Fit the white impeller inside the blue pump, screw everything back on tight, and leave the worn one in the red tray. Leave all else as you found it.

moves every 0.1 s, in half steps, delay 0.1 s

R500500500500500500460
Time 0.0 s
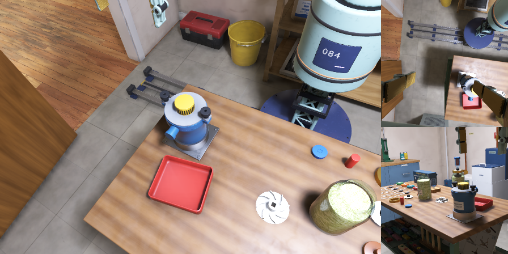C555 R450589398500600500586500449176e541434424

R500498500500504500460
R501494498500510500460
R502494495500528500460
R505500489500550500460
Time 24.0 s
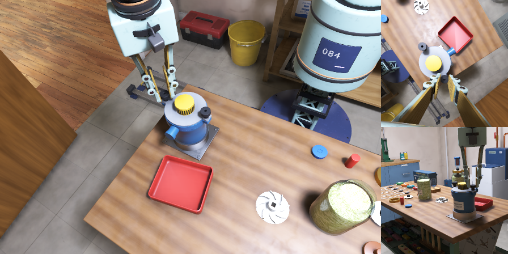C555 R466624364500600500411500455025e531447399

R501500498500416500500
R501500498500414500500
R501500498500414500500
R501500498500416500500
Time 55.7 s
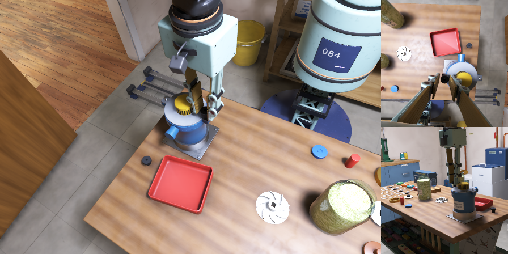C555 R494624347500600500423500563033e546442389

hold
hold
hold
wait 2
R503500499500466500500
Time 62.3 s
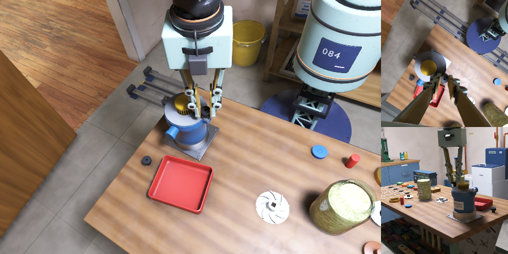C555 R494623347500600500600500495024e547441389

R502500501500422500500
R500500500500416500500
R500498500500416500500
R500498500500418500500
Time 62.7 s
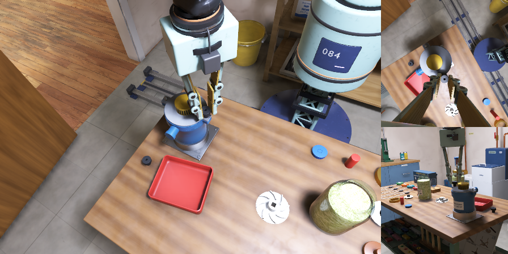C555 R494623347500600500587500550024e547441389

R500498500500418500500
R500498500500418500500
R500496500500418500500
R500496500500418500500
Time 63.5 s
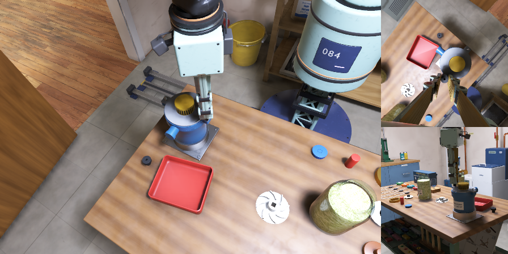C555 R494623348501600501482499598024e546441389

R502500501497458501500
R500500500
hold
R500500500500500500500
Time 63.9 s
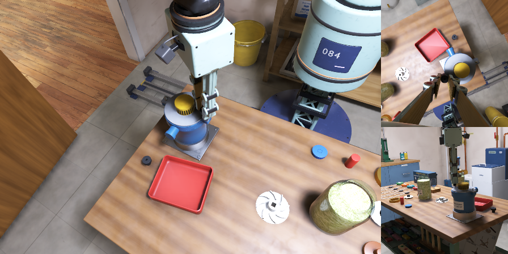C555 R494623348500600500457500590024e547441389

R500500500
hold
R501496498
R501484498
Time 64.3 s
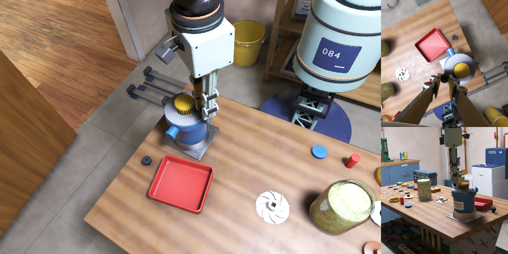C555 R494623348500600500457500590024e547441389

R501474498500506500500
R508474493500528500500
R515486485500550500500
R526506477500562500500
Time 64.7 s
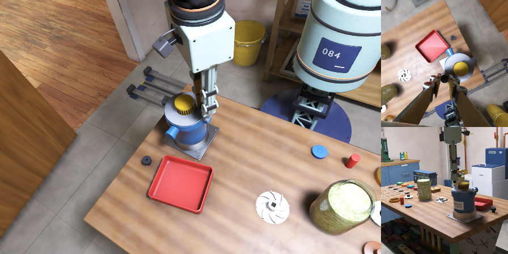C555 R495618346500600500470500595024e551439390

R534524467500566500500
R542540460498566499500
R545550459498568499500
R539560461498568499500
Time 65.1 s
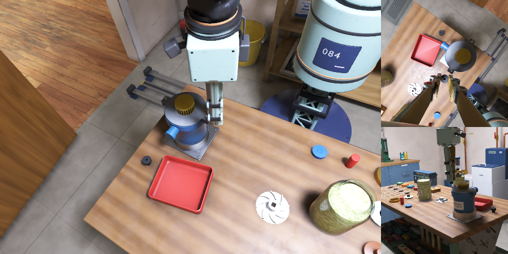C555 R503624339499600500518500598024e551442382

R534568467498568499500
R528574475498568499500
R522576479498568499500
R515578485498568499500
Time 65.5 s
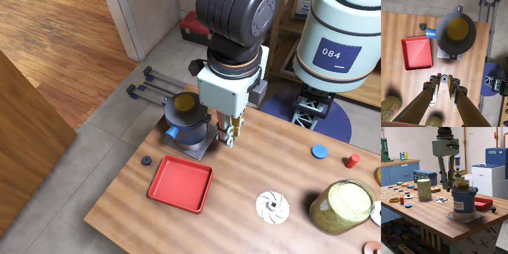C555 R510639333500600501564499577024e547451370

R511576490497568501500
R507570494497568501500
R503558497497562501500
R500542500497550501500
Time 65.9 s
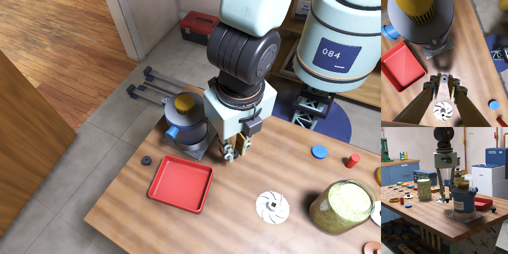C555 R512655331500600501593500536024e541461361

R500528500500534500500
R500518500500518500500
R500512500
hold
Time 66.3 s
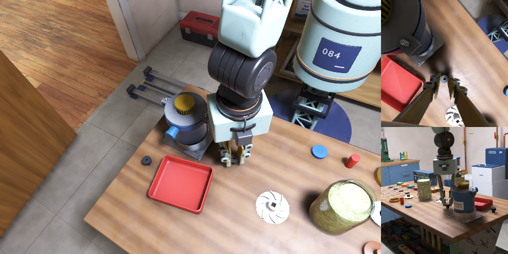C555 R512661331500600500599500515024e538465359

R500502500500500500516
hold
hold
hold
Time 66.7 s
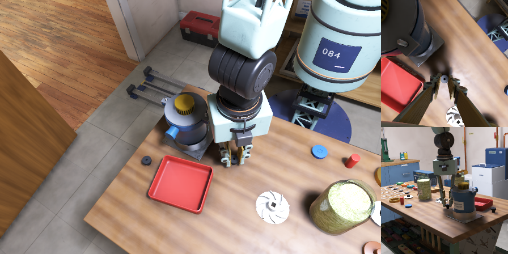C555 R512661331500600500599500515032e538465359

hold
hold
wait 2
R500484500
R500466500500504500500
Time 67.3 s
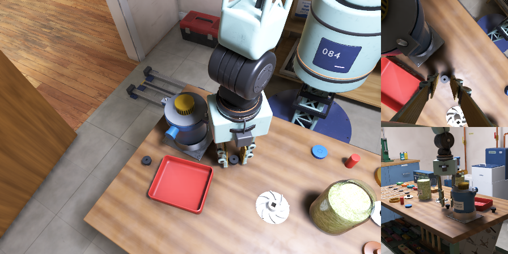C555 R512661331500600500599500515040e539464359

R501442503500526500500
R499426502500552500500
R497412503500570500500
R491408505500580500528
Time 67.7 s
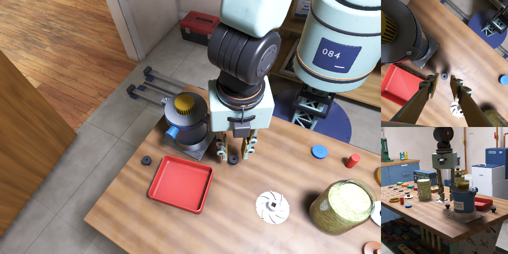C555 R512647331500600500599500489040e546453368

R487408510501582498500
R481410513501582498500
R471418522501582498500
R460432530501582498500
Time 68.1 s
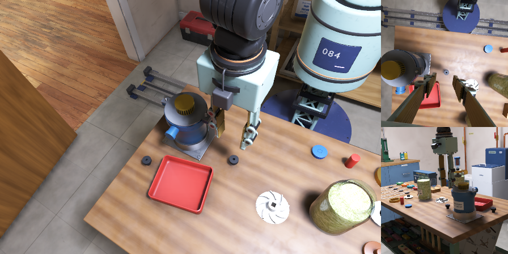C555 R508628333499600499575500434068e553442380

R446452542501582498500
R436468550503582499500
R427476555503582499500
R426478557502582501500
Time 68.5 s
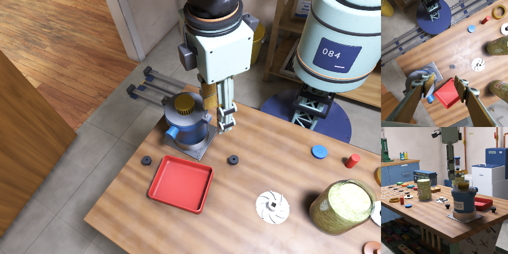C555 R497618343501600499524499403068e550439390

R432482555502582501500
R439486547502578501500
R453494536504566502500
R470500524503550503500
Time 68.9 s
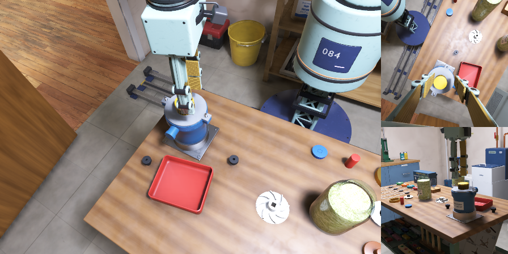C555 R483614353501600499466499406068e544439397

R486508511503528503500
R496510505
R498508499
R501504498
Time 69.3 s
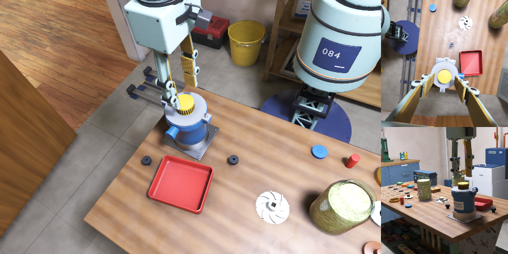C555 R480616356500600500449500414068e543440397

R500500500500500500500
hold
R500500500
hold
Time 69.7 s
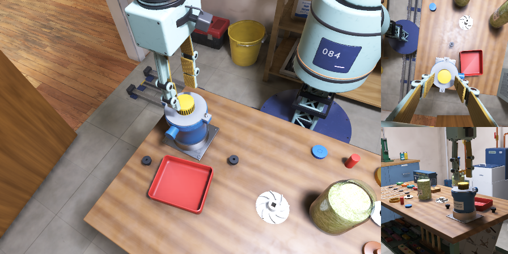C555 R480616356500600500449500414068e543440397

hold
hold
R500518500500500500496
R500538500
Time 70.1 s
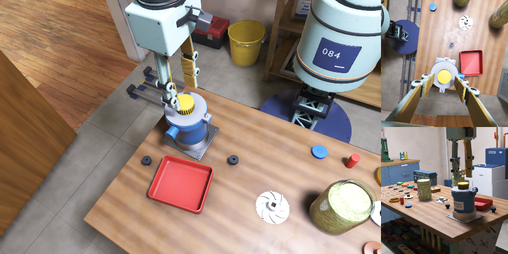C555 R480617356500600500449500414068e542441396

R500544500
R500534500
R502522501
R500516500
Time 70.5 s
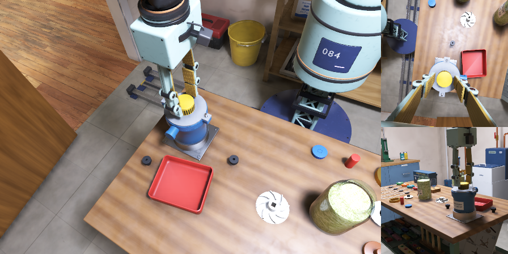C555 R480624356501600500449500414064e538444393

R500508500
hold
R500500500500500500460
R500500500500500500460
R500500500500500500460
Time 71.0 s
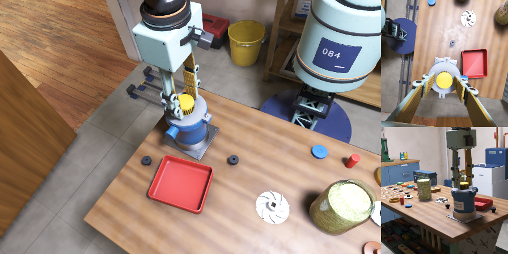C555 R480626356500600500449500414064e538445393

hold
R500500500500500500460
R500500500500500500490
R500500500500500500490
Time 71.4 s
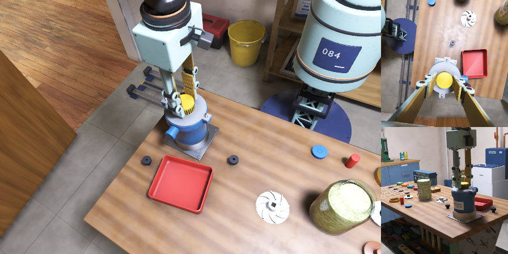C555 R480626356500600500449500414051e538445393

R500500500500500500490
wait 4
R500476500
R503454499
R517448497
R535464491
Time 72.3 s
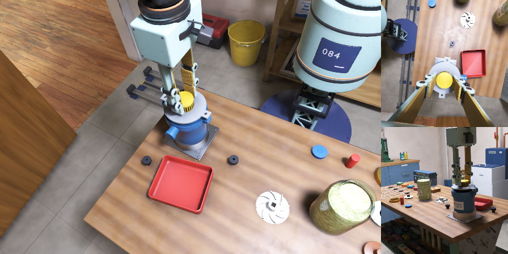C555 R481619356500600500449500414051e543441396

R566482484
R597494475
R614508470
R617514469
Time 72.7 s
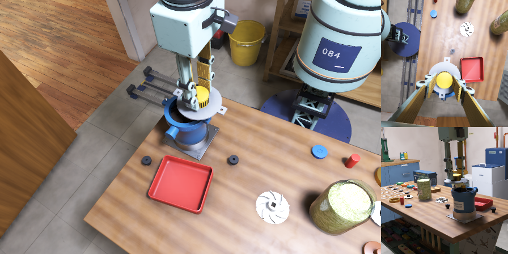C555 R497616351499600500449499414051e554436393

R616524471
R613532472
R611546473
R604560474
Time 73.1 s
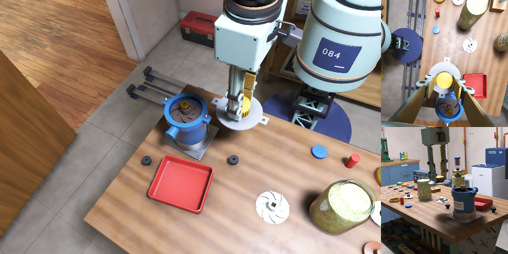C555 R521622345498600501449500414051e563435385

R589580478
R574594482
R555606485
R539608491
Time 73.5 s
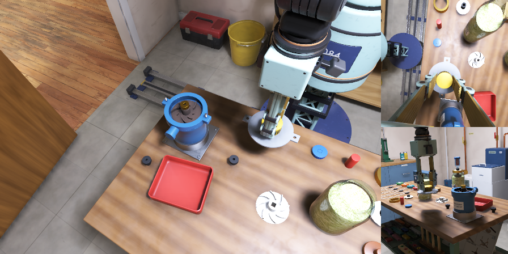C555 R539639341499600501449500414051e562445367

R520598496
R507578499
R502550501
R500530500
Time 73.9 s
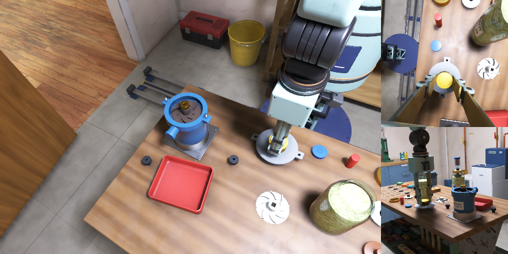C555 R543658340500600501449501414051e554458355

R500512500
R500504500499500502515
hold
R500502500500500500500
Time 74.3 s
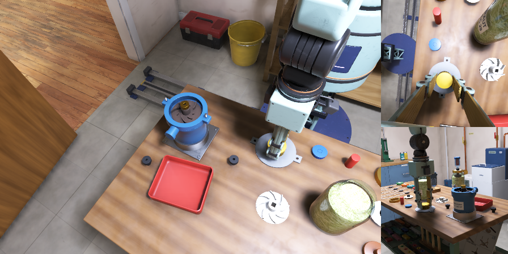C555 R543661340500600500449500414055e553459353

hold
hold
hold
R498472499
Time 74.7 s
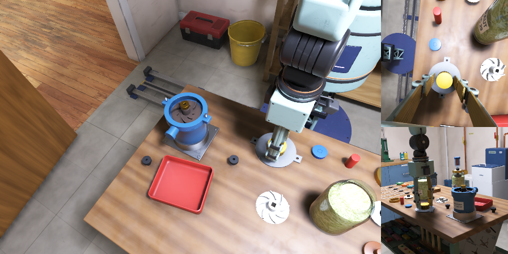C555 R543661340500600500449500414066e553460353

R496440500500506500500
R480408506500534500500
R456398511500564500474
R428400518501580498500
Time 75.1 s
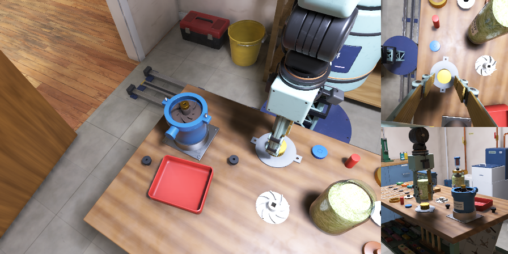C555 R540647340499600499436499423066e559446367

R408414525501584498500
R392430526503584499500
R386438530503584499500
R380444529502584501500
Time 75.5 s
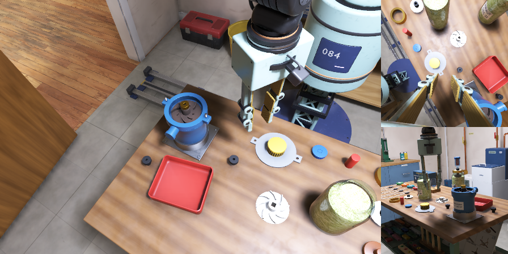C555 R521629345501600499403501474040e556438385

R376450532503586503500
R376456532503586503500
R379462531503582503500
R393474529503576503500
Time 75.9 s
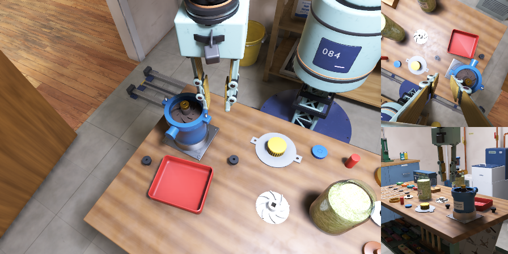C555 R495618352502600499406502535040e548438395

R416488522503566503500
R450508513503542503500
R480520504502520505500
R497516501
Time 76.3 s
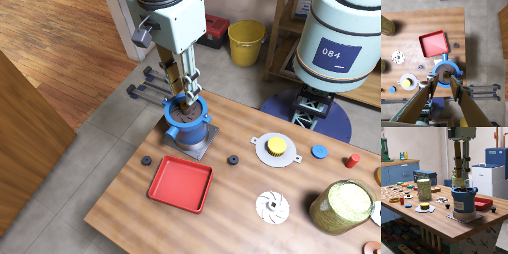C555 R480617356502600499427502569040e542441396

hold
hold
R500502500500500500500
hold
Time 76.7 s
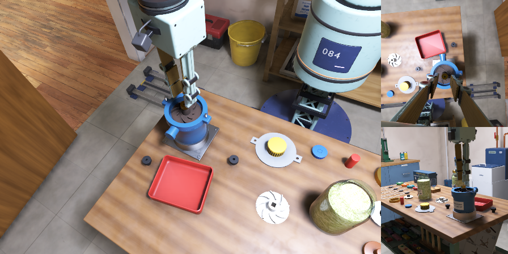C555 R480618356500600500428500570040e542441396

hold
hold
R500516500500500500494
R500530500
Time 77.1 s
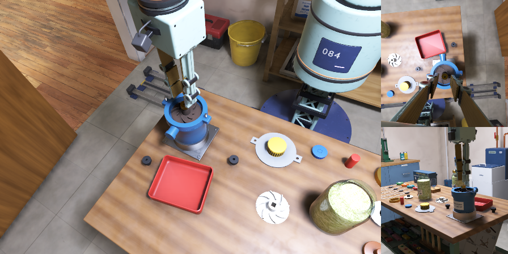C555 R480618356500600500428500570040e541442395

R498534499
R500526500
R500518500
R501514498
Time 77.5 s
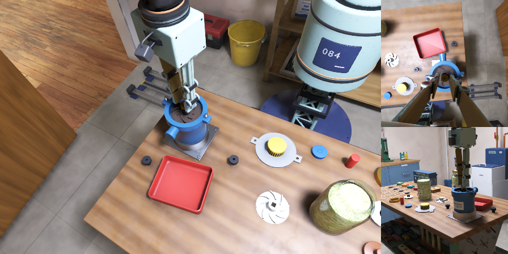C555 R480625356500600500428500570034e538445393

R500506500
R500502500
hold
R500500500500500500466
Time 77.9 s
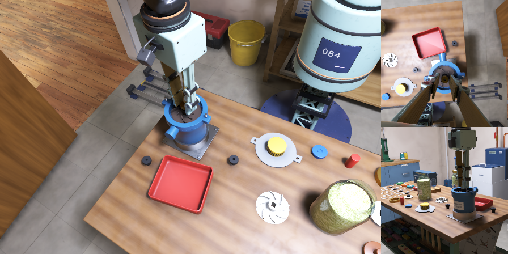C555 R480626356500600500428500570034e537445393

hold
hold
hold
hold
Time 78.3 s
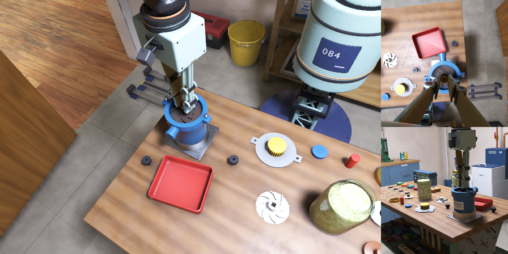C555 R480626356500600500428500570022e537445393

hold
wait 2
R501500498500466500500
R501500498500432500500
R501500498500416500500
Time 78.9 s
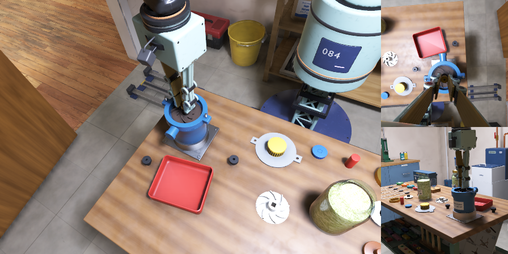C555 R480626356500600500418500557022e537445393

R501500498500416500500
R501500498500416500500
R501500498500416500500
R501500498500416500500
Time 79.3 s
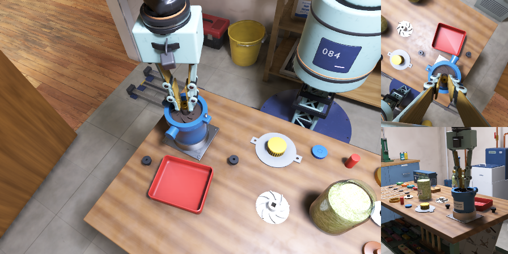C555 R480626356500600500400500499022e537445393

R501500498500416500500
R501500498500416500500
R501500498500416500500
R501500498500416500500
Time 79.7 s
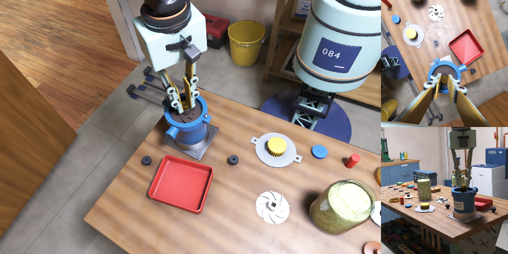C555 R480626356500600500419500441022e537445393

R501500498498414499500
R501500498498414499500
R501500498500416500500
R501500498500416500500
